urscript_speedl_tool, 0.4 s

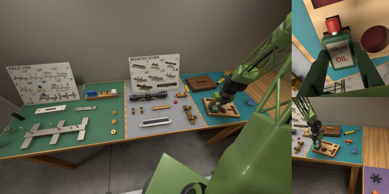R 503 631 441, 0 100 0, 100 0 -9, 45. Base. Camera 680, 0 76 65, 100 0 0

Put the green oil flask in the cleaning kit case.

speedl(in_tool([-0.001, 0.000, 0.023, 0.00, 0.00, 0.00]), a=5)
rq_move(172)
set_base([0.000, 0.000, 0.000])
